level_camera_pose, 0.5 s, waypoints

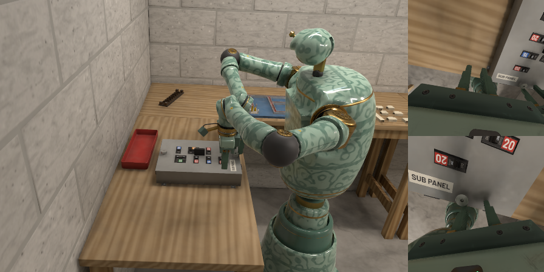R 170 724 1253, -1 100 0, -49 0 87, 36. L 99 650 1020, 0 100 0, 0 0 100, 22. Base. Camera 1661, 2 47 88, 100 -4 0
R543681563499600500451500587036 L525662505500600500500500600022 B500500500

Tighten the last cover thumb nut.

R540681555499600500451500587036 L525662505499600500500500600022
